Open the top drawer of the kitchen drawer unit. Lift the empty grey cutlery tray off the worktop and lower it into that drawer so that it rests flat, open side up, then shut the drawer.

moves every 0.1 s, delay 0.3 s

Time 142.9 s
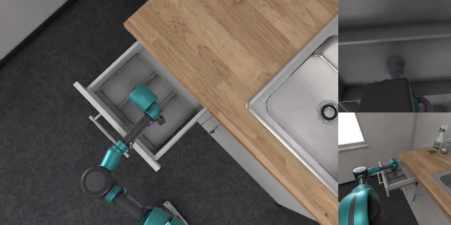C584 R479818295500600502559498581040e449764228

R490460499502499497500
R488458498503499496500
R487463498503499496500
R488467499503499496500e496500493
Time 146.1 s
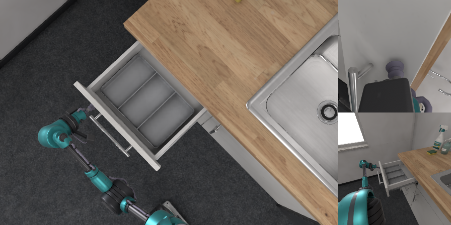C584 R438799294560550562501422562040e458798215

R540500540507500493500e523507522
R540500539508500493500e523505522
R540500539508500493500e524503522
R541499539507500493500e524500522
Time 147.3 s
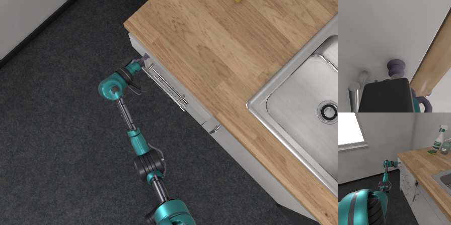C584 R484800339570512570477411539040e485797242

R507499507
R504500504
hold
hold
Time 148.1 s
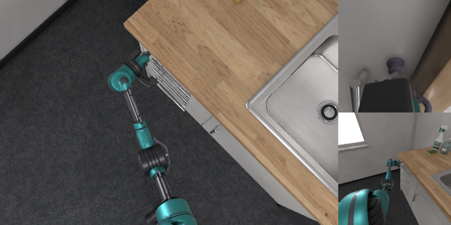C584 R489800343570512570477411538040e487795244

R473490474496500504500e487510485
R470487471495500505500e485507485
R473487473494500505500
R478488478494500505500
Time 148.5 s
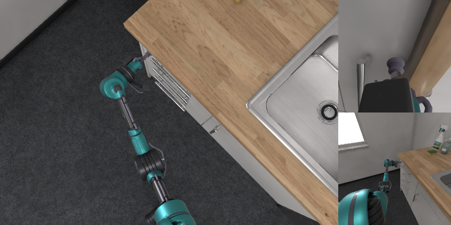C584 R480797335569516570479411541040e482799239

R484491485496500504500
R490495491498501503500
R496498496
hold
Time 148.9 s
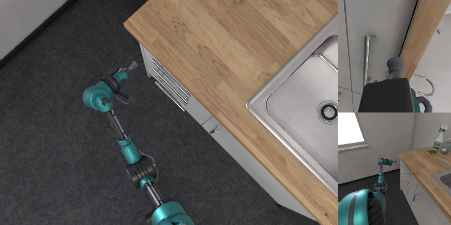C584 R470792325567527569486413548040e476800234

R500500500
hold
hold
hold
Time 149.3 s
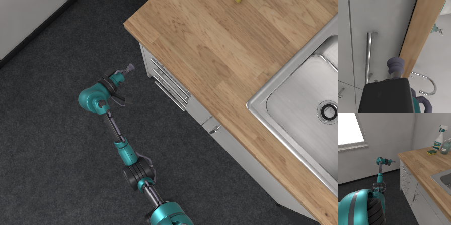C584 R469791324567528568487413548040e475800233

hold
hold
hold
hold
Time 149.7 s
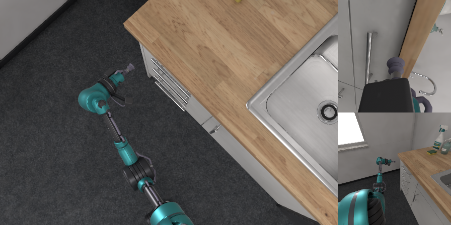C584 R469791324567528568487413548040e475799233

hold
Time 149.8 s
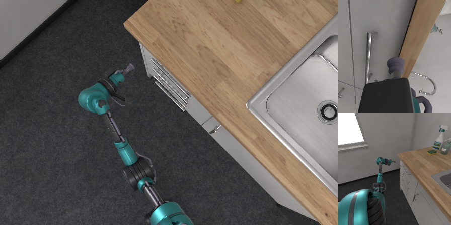C584 R469791324567528568487413548040e475799233

hold
hold
hold
hold
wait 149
done
